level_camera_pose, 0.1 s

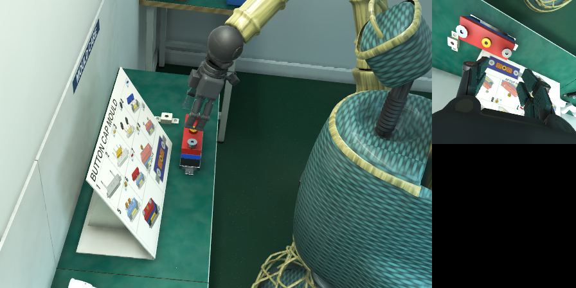R 33 905 1100, -26 96 -3, 12 0 -99, 67. Camera 1099, 7 67 74, 99 -10 0
R508726525474596497512500401067

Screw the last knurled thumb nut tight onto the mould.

R508719525461592495535510407067
